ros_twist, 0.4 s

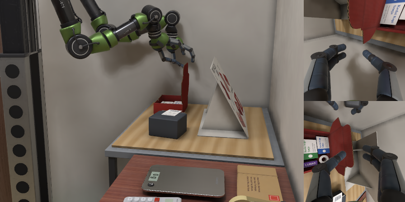R 615 -4 279, 75 26 -61, 65 -15 74, 40, tips 0 -29 146, 12 28 147, -12 28 147. L 673 140 230, 59 -7 -80, -77 22 -59, 40, tips 0 29 146, 12 -28 146, -12 -28 147. Base. Camera 510 -1699 468, -1 97 -23, 100 1 0

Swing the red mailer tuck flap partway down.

right_twist: {linear: {x: 0.027, y: 0.009, z: -0.025}, angular: {x: 0.00, y: 0.00, z: 0.00}}
right_gripper: {position: 0.032}
right_thumb: {thumb_x: 0.000, thumb_y: 0.013, thumb_z: 0.001}
right_index: {index_x: 0.000, index_y: -0.012, index_z: 0.000}
right_middle: {middle_x: 0.000, middle_y: -0.012, middle_z: 0.000}
left_twist: {linear: {x: 0.000, y: 0.000, z: 0.000}, angular: {x: 0.00, y: 0.00, z: 0.00}}
left_gripper: {position: 0.040}
left_thumb: {thumb_x: 0.000, thumb_y: 0.000, thumb_z: 0.000}
left_index: {index_x: 0.000, index_y: 0.000, index_z: 0.000}
left_middle: {middle_x: 0.000, middle_y: 0.000, middle_z: 0.000}
cmd_vel: {linear: {x: 0.000, y: 0.000}, angular: {z: 0.000}}
